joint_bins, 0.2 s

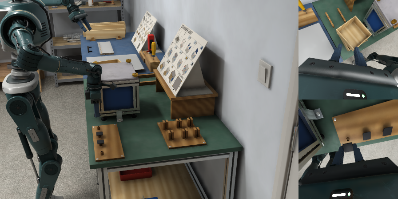R joints 58 80 -84 112 74 -68 35, 353 -389 916, 0 0 -100, 0 -100 0, 29. L joints 83 108 -77 135 105 -54 -15, 353 323 1152, 49 -41 -77, -64 -77 0, 38. Torso joints 504. Base. Camera 318 -1897 1641, 17 90 -41, 98 -19 -2

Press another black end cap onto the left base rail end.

128 128 128 128 128 128 128 0 128 128 128 128 128 128 128 87 128 128 128 128
